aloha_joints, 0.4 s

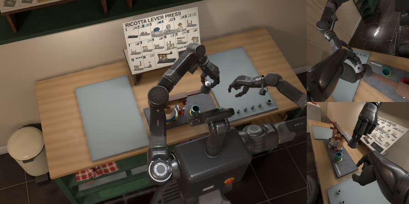R joints 65 102 -66 120 136 -44 -37, 352 -327 180, 1 37 -93, 76 60 25, 15, tips 15 26 124, 15 69 125, 7 43 74, -10 41 66, -22 39 60. L joints 104 -16 -84 44 128 -88 -70, 418 -197 243, 1 4 -100, 68 73 4, 24, tips 16 -27 124, 24 -65 125, 5 -66 125, -10 -42 56, -22 -42 51. Torso joints 260. Base. Camera -410 425 1708, 48 -19 -86, -35 -94 1
[1.816, -0.275, -1.475, 0.769, 2.239, -1.541, -1.217, 0.25, 0.016, -0.027, 0.124, 0.024, -0.065, 0.125, 0.005, -0.066, 0.125, -0.010, -0.042, 0.056, -0.022, -0.042, 0.051, 1.128, 1.787, -1.155, 2.093, 2.372, -0.760, -0.650, 0.16, 0.015, 0.026, 0.124, 0.015, 0.069, 0.125, 0.007, 0.043, 0.074, -0.010, 0.041, 0.066, -0.022, 0.039, 0.060, 0.260, 0.000, 0.000, 0.000]

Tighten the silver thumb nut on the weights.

[1.841, -0.144, -1.514, 1.032, 2.179, -1.292, -0.855, 0.33, 0.016, -0.022, 0.124, 0.024, -0.071, 0.125, 0.005, -0.071, 0.125, -0.011, -0.041, 0.057, -0.021, -0.041, 0.052, 1.128, 1.787, -1.154, 2.095, 2.370, -0.760, -0.647, 0.16, 0.016, 0.026, 0.124, 0.015, 0.068, 0.125, 0.007, 0.043, 0.074, -0.010, 0.041, 0.066, -0.021, 0.039, 0.059, 0.259, 0.000, 0.000, 0.000]
